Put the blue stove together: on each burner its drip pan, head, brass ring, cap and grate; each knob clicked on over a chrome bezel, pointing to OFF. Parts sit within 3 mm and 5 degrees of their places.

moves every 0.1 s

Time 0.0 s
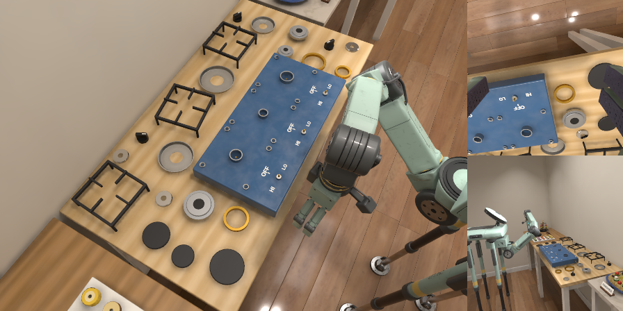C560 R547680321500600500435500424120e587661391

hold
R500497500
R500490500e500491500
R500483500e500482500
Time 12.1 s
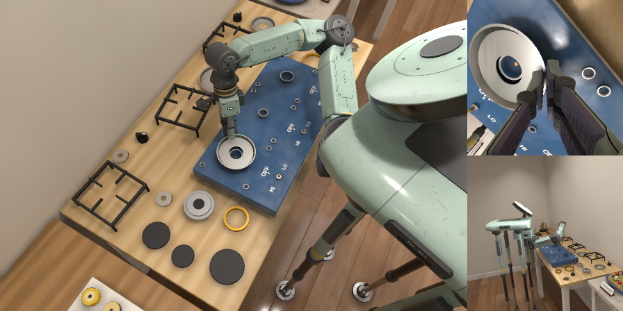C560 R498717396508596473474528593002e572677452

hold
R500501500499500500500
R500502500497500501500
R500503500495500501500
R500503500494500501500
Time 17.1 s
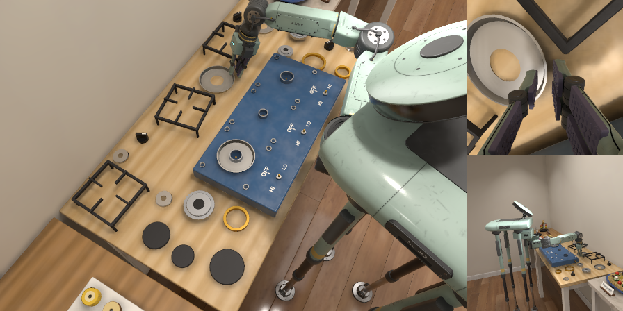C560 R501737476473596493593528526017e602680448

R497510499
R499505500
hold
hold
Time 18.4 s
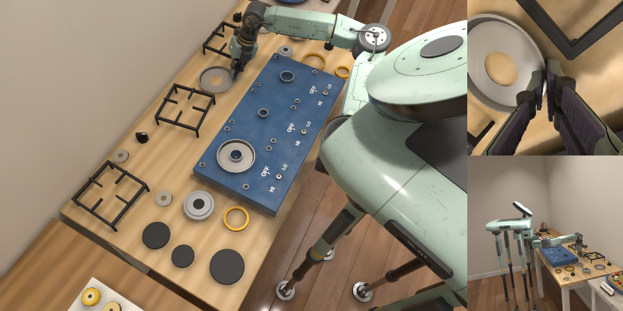C560 R500740476473596493593528526003e601681448

R500496500
R500491500
R503480500
R508466499
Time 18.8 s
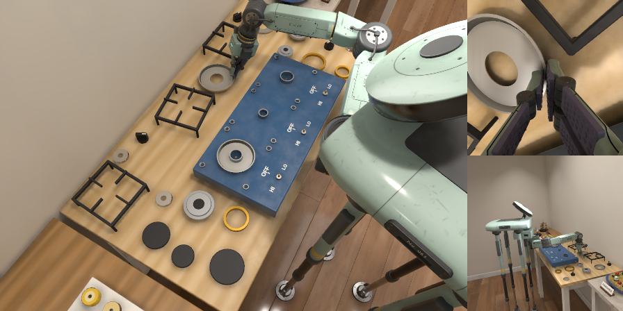C560 R501735476474596493593527526003e602679448

R519460496
R533462493
R547471491
R556480489
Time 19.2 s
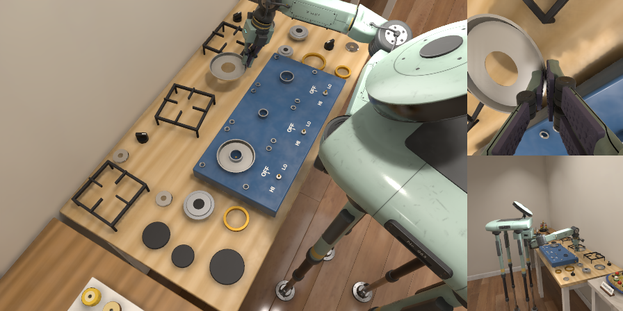C560 R515720473473596494593527526003e613673440

R560489488
R562493488
R561495488
R560497488
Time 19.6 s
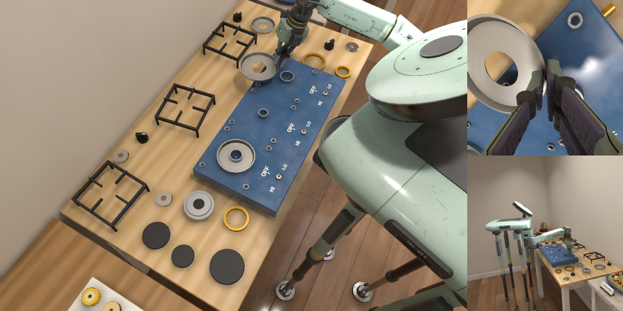C560 R541716468473596494593528526003e633674425

R552500490
R544503492
R531504494
R516505497
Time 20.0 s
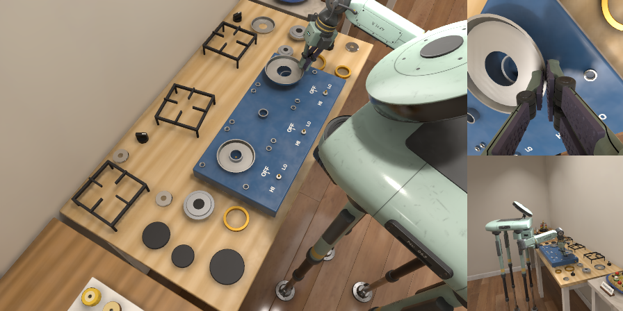C560 R560716464473596493593528526003e645679413

R507504499
hold
hold
hold
hold
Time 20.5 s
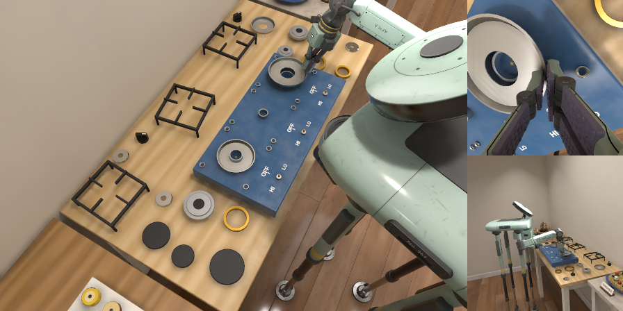C560 R562717464474596493593527526003e646679412

R500502500
R500503500
R500503500
R500503499
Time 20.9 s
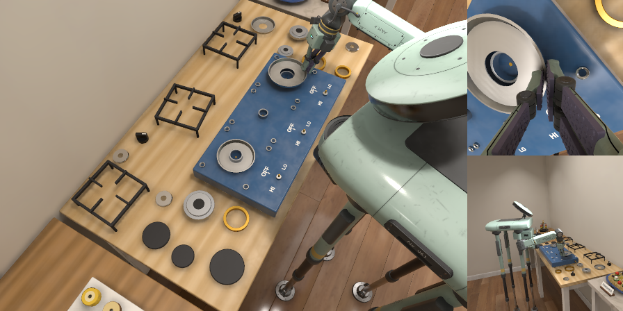C560 R562718464474596493593527526003e646680412

R500504499
R500504500
R500505501
R500505500
